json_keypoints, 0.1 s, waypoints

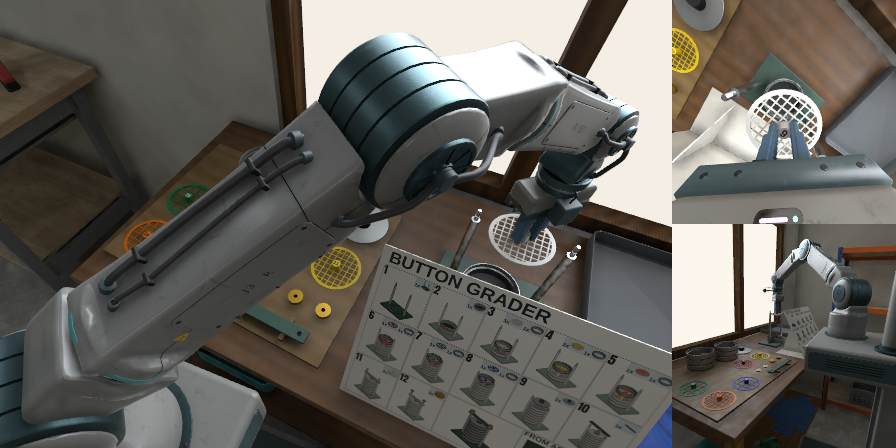R 552 -429 226, 0 0 -100, 60 -80 0, 17. Base. Camera 59 -264 753, 59 21 -78, 35 -94 2
{"arm": {"points": [552.8, -429.1, 346.2, 541.4, -414.3, 226.2, 563.5, -443.5, 226.1]}, "base": [0.0, 0.0, 0.000]}

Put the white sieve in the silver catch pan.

{"arm": {"points": [552.4, -428.7, 259.8, 546.1, -420.7, 139.7, 559.0, -437.5, 139.8]}, "base": [0.2, 0.0, 0.000]}
